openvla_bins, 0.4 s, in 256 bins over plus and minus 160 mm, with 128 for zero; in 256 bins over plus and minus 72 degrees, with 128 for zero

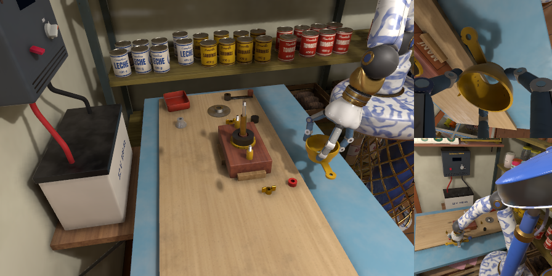R 309 26 774, -31 79 53, 59 60 -54, 76, tips 0 -45 146, 40 23 146, -40 24 146. Base. Camera 593, -5 -80 -60

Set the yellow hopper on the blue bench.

135 157 147 128 128 128 110 128 128 128 128 128 128 128 128 128 128 128 128
